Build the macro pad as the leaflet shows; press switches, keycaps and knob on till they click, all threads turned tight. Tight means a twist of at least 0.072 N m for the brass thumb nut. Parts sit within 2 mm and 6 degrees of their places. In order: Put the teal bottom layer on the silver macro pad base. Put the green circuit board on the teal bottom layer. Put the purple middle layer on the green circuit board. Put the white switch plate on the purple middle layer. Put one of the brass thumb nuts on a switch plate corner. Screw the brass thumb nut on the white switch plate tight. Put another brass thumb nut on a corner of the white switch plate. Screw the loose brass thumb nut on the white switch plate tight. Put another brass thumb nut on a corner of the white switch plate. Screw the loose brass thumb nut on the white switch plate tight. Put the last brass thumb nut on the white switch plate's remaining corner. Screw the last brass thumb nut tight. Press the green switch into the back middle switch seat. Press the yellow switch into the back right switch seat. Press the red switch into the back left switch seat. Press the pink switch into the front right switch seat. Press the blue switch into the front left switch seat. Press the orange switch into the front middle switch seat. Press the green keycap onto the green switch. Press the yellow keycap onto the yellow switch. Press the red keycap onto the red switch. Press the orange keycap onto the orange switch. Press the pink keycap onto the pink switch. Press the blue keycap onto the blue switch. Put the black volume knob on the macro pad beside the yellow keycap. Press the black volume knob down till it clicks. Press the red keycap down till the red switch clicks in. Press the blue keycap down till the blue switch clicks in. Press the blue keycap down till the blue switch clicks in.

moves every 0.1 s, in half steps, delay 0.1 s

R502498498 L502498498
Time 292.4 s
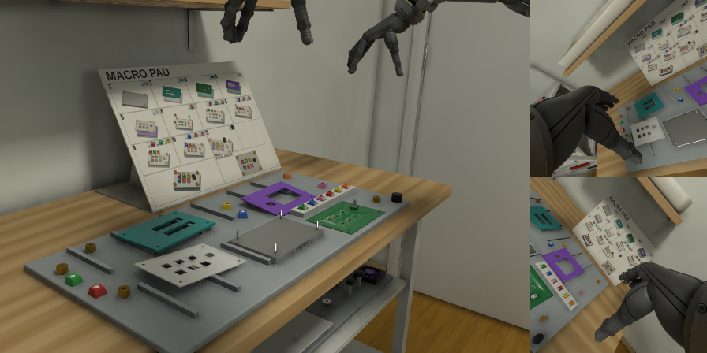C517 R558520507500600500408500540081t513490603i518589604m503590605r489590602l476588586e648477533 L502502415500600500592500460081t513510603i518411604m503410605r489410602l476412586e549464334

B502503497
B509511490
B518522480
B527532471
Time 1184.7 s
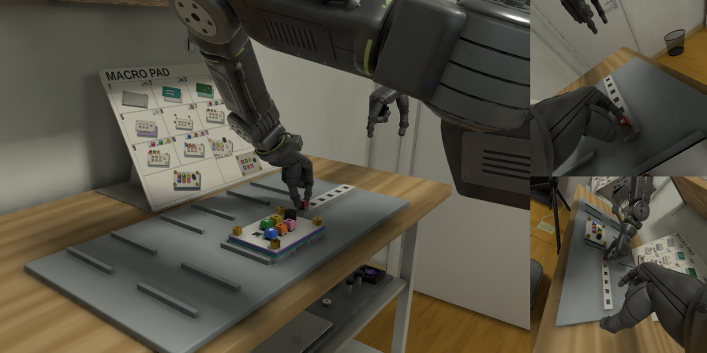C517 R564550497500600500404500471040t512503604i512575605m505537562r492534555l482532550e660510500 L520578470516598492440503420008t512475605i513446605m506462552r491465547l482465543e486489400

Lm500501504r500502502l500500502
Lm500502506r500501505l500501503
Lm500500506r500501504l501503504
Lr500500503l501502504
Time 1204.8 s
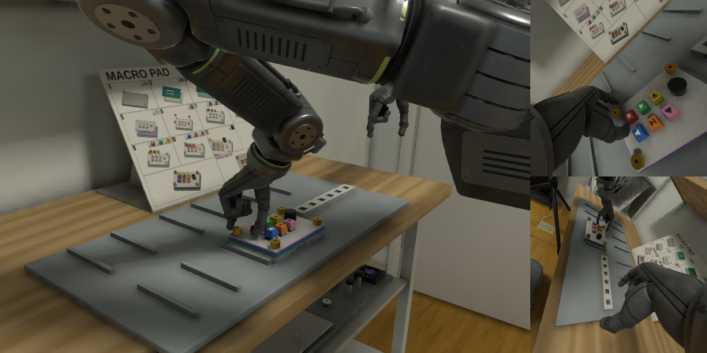C517 R564550496500600500404500471040t512503604i512575605m505537562r492534555l482532550e660510500 L496576428509599493579489440022t513473604i517414605m506463554r492466550l482468546e472489365

L532442492508502510500
L543448490511504514500
L545464490511504514500e508484522
L532482494508502510500e504490521
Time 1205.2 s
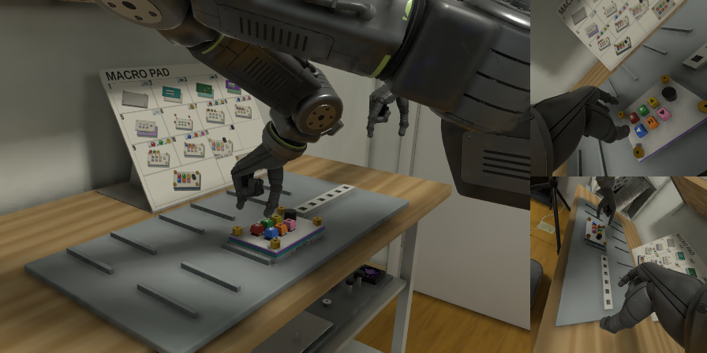C517 R564550496500600500404500471040t512503604i512575605m505537562r492534555l482532550e660510500 L501566427503600497579496438022t513473604i517414605m506463554r492466550l482468546e473485364

hold
hold
hold
L501498496
hold
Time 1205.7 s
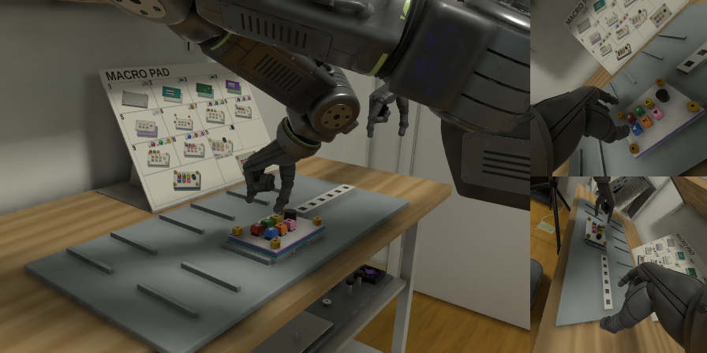C517 R564550496500600500404500471040t512503604i512575605m505537562r492534555l482532550e660510500 L504565427500600500578500438022t513473604i517414605m506463554r492466550l482468546e474484367

Lt503498500i501497499m500500501
Lt522489497i502488495m500503512r500501504l500500501
Lt538475487i503480489m498485542r499498529l500502513
Lt538462474i504474483m497442549r496465550l494485537
L500500498t520455465i503477481m498412523r493418533l487448537
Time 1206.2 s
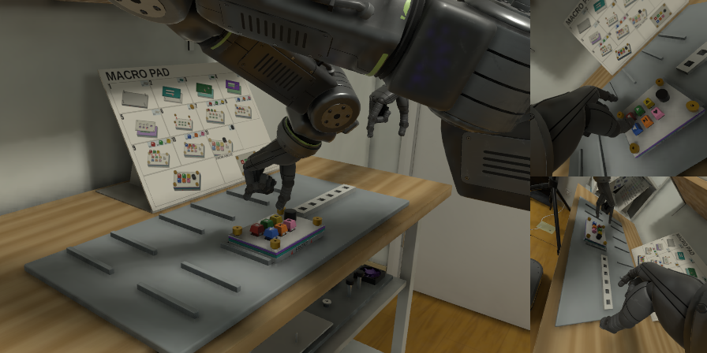C517 R564550496500600500404500471040t512503604i512575605m505537562r492534555l482532550e660510500 L504565427500600500578500438017t534464602i519403601m505466569r492469557l482469548e474484367

Lt498461469i502484486m500420491r494414505l483429513
Lt491476480i501493493r497443482l486445493
Lt493491493i499501500m501487489l495480491
Lt497505504i495520515m500516511r500503502l498496496
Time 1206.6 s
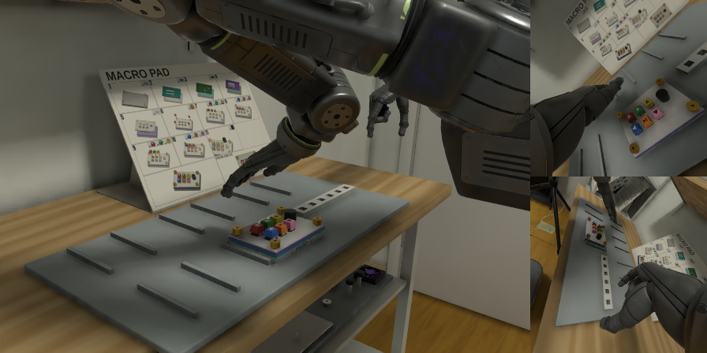C517 R564550496500600500404500471040t512503604i512575605m505537562r492534555l482532550e660510500 L504565427500600500578500438026t552416564i522382584m503375590r485384588l466406580e474484367

Lt495518510i492547523m499560516r502536517l502516509
Lt486530511i494566517m501585488r505574504l510549505
Lt475538502i498561505m502570463r506576472l515561484
Lt476531495i500536498m503533460r504550458l512547465
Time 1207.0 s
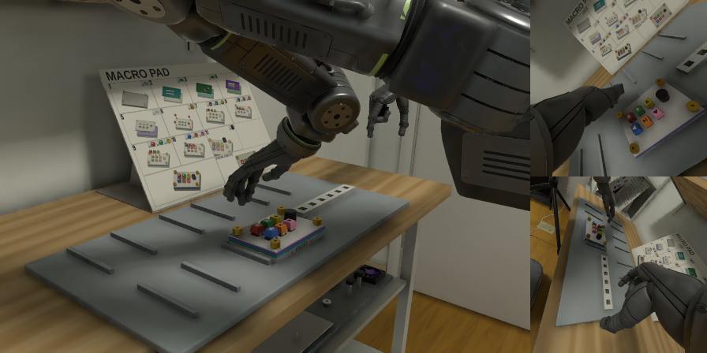C517 R564550496500600500404500471040t512503604i512575605m505537562r492534555l482532550e660510500 L504565427500600500578500438000t543430573i514423607m502430603r488417601l468421586e474484367

Ll508518468
Lt491510496m500501493r501502489l503503484
Lt496504499i500502500r500500495
L500506498t498501499i500502499r500499496
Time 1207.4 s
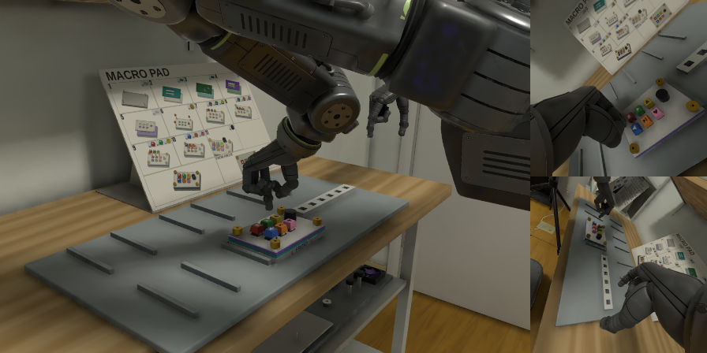C517 R564550496500600500404500471040t512503604i512575605m505537562r492534555l482532550e660510500 L504565427500600500578500438000t520461569i514457605m505463563r492467559l481467552e474484367

L500518498t499501499
L501528496l500500499
L501530496
L500524498
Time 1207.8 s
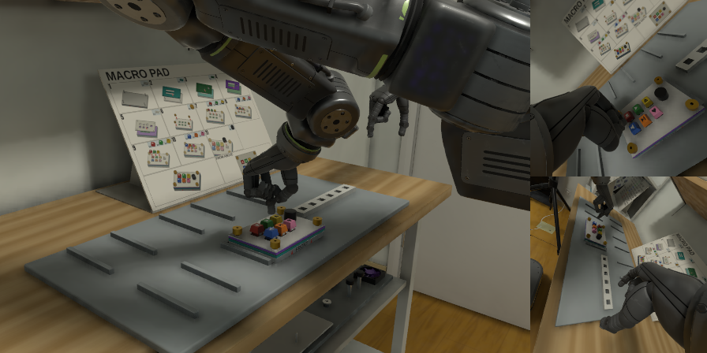C517 R564550496500600500404500471040t512503604i512575605m505537562r492534555l482532550e660510500 L504567427500600500578500438000t518463568i515461604m505464562r492466556l481468551e474486368

hold
Li500499501
hold
hold
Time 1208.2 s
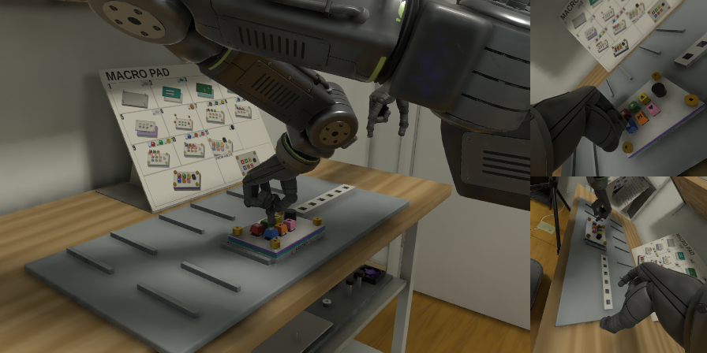C517 R564550496500600500404500471040t512503604i512575605m505537562r492534555l482532550e660510500 L504571427500600500578500438000t518463567i515461604m505464562r492466556l481468550e473489369

hold
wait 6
L501502496
L501506496
L501510494500502500500
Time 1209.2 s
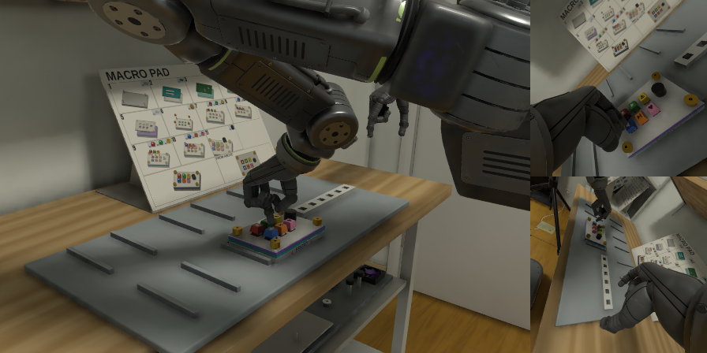C517 R564550496500600500404500471040t512503604i512575605m505537562r492534555l482532550e660510500 L504571427500600500578500438000t518463567i515460604m505464562r492466556l481468550e473489369

L499512496
L499512496
L500512498
L500512498i500501500
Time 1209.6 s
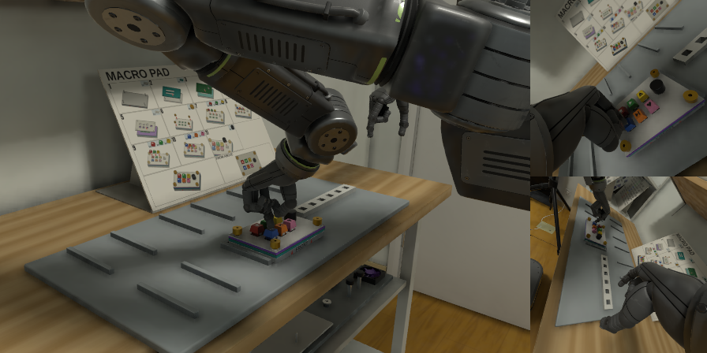C517 R564550496500600500404500471040t512503604i512575605m505537562r492534555l482532550e660510500 L504573426500600500578500437000t518463567i515461604m505464562r492466556l481468550e473490369

L500516498
L501518496e500506510
Li499497501e500506508
hold
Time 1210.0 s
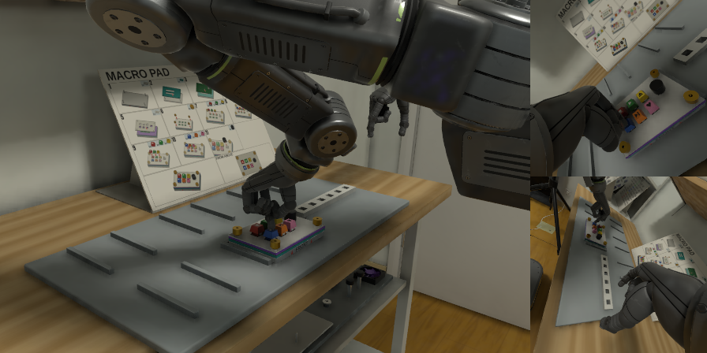C517 R565550496500600500404500471040t512503604i512575605m505537562r492534555l482532550e660510500 L503573427499600501578501437000t518463567i515463603m505464562r492466556l481468550e473491369

hold
L501510494i499496501
L501508494i499495502
L501504496
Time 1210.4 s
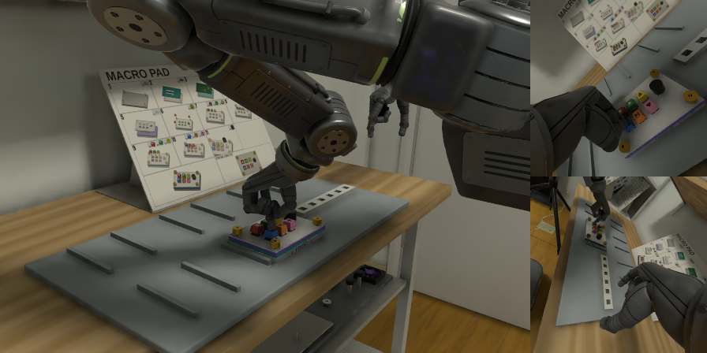C517 R565550496500600500404500471040t512503604i512575605m505537562r492534555l482532550e660510500 L504573427499600501578501437000t518463567i515463604m505464562r492466556l481468550e473490369

L501500496i499493502
L501494496i499495502
L501488496i499495502
L500482498i499495502
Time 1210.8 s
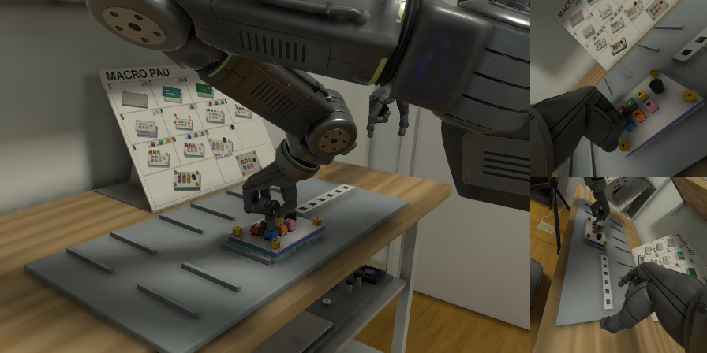C517 R564550497500600500404500471040t512503604i512575605m505537562r492534555l482532550e660510500 L504573426500600500578500437000t518463567i514459605m505464562r492466556l481468550e473490369

L500480498i499500500
Li500502499
hold
L500498498
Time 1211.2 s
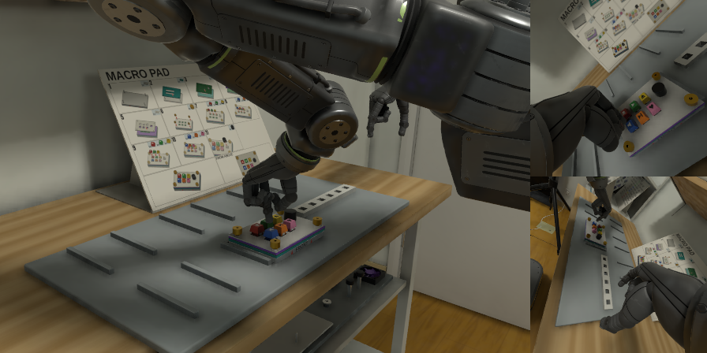C517 R564550496500600500404500471040t512503604i512575605m505537562r492534555l482532550e660510500 L504570426500600500578500437000t518463567i514459605m505464562r492466556l481468550e473488368

Li500501500
Li500502500
Li500501500
hold
Li500499500
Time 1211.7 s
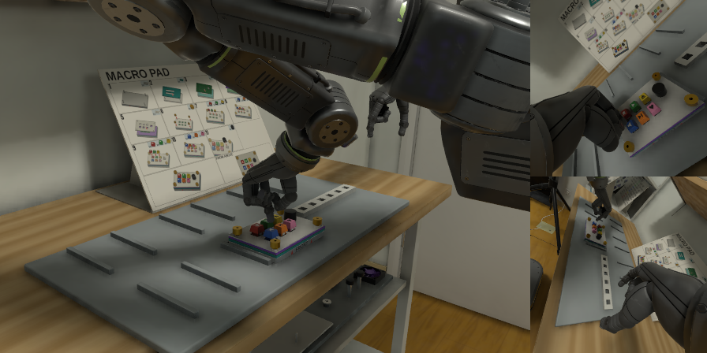C517 R564550496500600500404500471040t512503604i512575605m505537562r492534555l482532550e660510500 L504570426500600500578500437000t518463567i515460604m505464562r492466556l481468550e473488368

hold
hold
hold
L499482496500502500500
L494466497500504500500e504470478
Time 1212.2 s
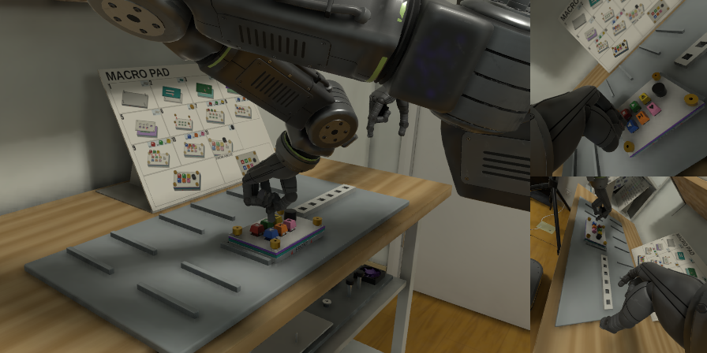C517 R564550496500600500404500471040t512503604i512575605m505537562r492534555l482532550e660510500 L504570426500600500578500437000t518463567i515462604m505464562r492466556l481468550e473488368

L493466496500506500500i500499501e505468474
L494480497
hold
Li500499500
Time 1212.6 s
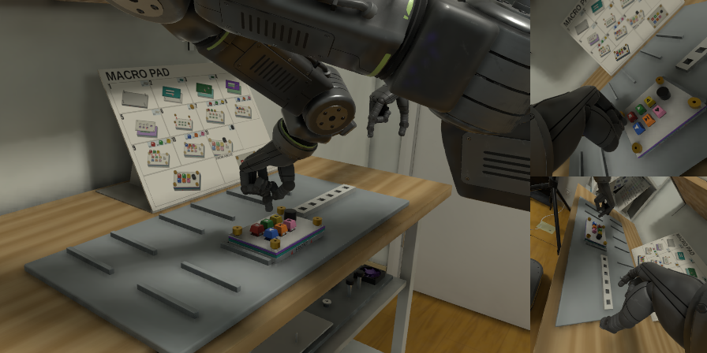C517 R564550496500600500404500471040t512503604i512575605m505537562r492534555l482532550e660510500 L503565426500600500576500435000t518463567i515461604m505464562r492466556l481468550e474484364

hold
hold
hold
Lt499500507i498492503
Lt498507525i498476504
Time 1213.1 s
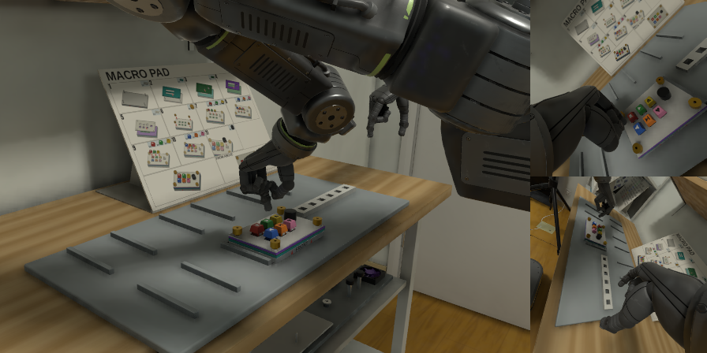C517 R564550496500600500404500471040t512503604i512575605m505537562r492534555l482532550e660510500 L503565426500600500576500435000t518463567i515460604m505464562r492466556l481468550e474484364

Lt496528536i498464502l501500500
Lt495543529i499460498
Lt497539514
Lt498525501i500485497l501499500
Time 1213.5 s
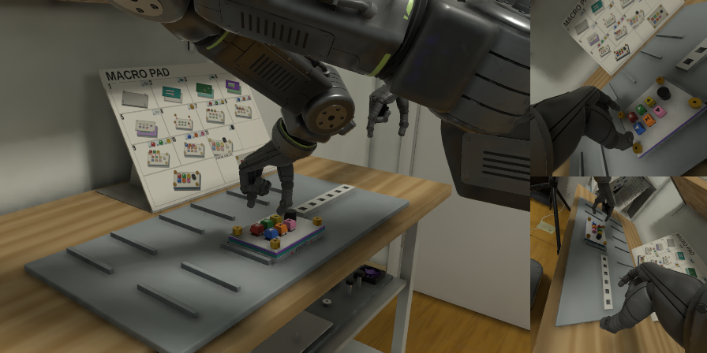C517 R564550496500600500404500471040t512503604i512575605m505537562r492534555l482532550e660510500 L503565426500600500576500435039t513493605i512420606m505464562r492466556l482468550e474484364

Lt500511498
hold
L498498498
L485494493
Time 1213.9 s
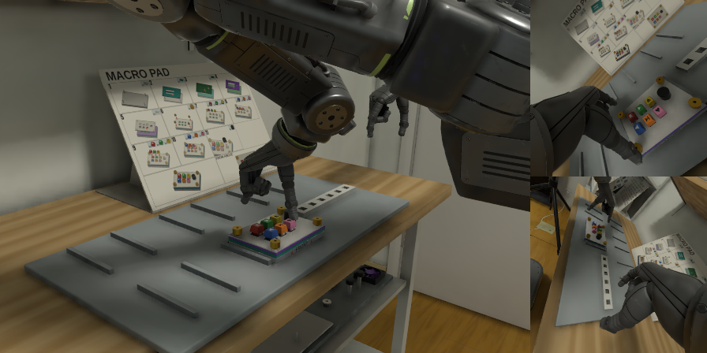C517 R564550496500600500404500471040t512503604i512575605m505537562r492534555l482532550e660510500 L503565426500600500576500435059t513510603i513413604m505464562r492466556l482467550e474484364

L468488486
L441480476
L419472468
L401466464e506524367
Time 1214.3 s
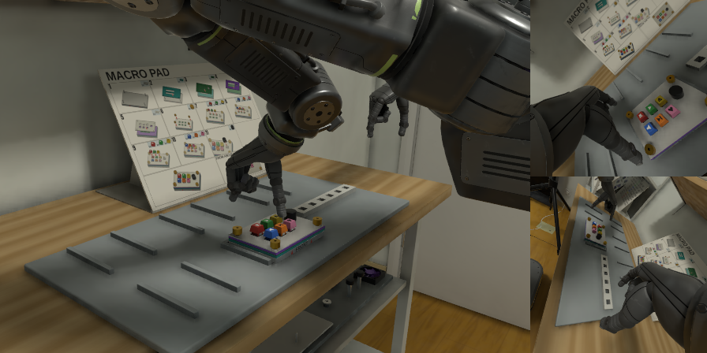C517 R564550497500600500404500471040t512503604i512575605m505537562r492534555l482532550e660510500 L496563424500600499576500435060t513511603i513413605m505464562r492466556l482467550e474483358

L394464461e511550362
L390466460e516560375
L396468461e520554398
L415472467
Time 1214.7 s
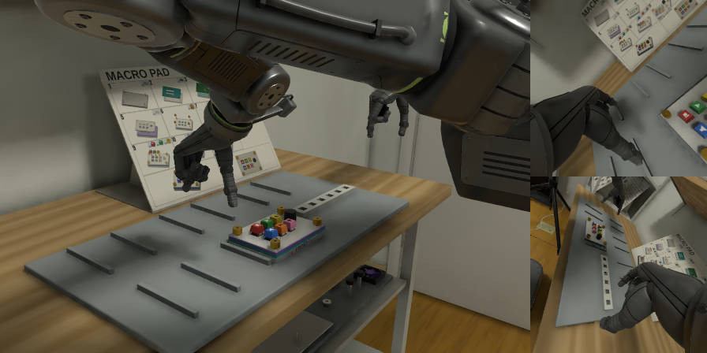C517 R564550496500600500404500471040t512503604i512575605m505537562r492534555l482532550e660510500 L478557418500600500576499435060t513511603i513413605m505464562r492466556l482467550e475489335

L438478476
L466488487
L485494493
hold
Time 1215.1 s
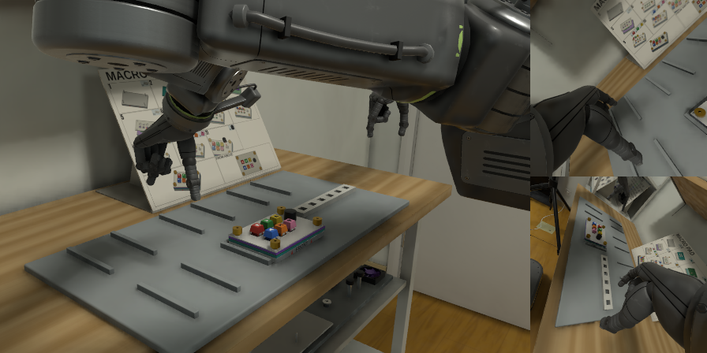C517 R564550496500600500404500471040t512503604i512575605m505537562r492534555l482532550e660510500 L467554414500600500576500435060t513511603i513413605m505464562r492466556l482467550e478493325

hold
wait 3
L502500500
hold
L502500500
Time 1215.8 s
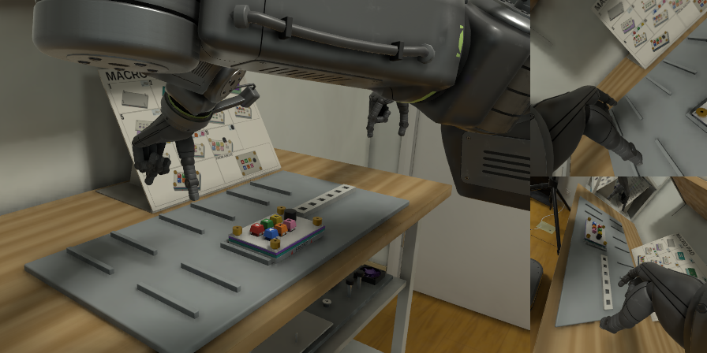C517 R564550496500600500404500471040t512503604i512575605m505537562r492534555l482532550e660510500 L467554414500600500576500435060t513511603i513413605m505464562r492466556l482467550e478493325

hold
hold
hold
hold
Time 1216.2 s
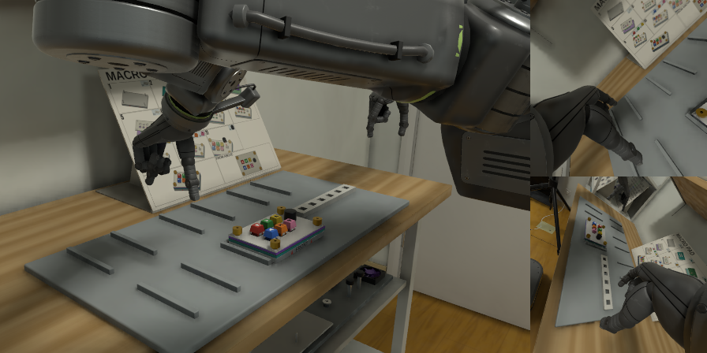C517 R564550496500600500404500471040t512503604i512575605m505537562r492534555l482532550e660510500 L467554415500600500576500435060t513511603i513413605m505464562r492466556l482467550e478493325

hold
hold
hold
hold
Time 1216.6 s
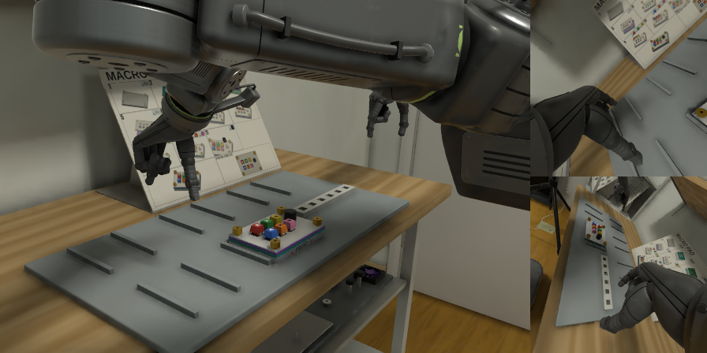C517 R564550496500600500404500471040t512503604i512575605m505537562r492534555l482532550e660510500 L467554415500600500576500435060t513511603i513413605m505464562r492466556l482467550e478493325

done
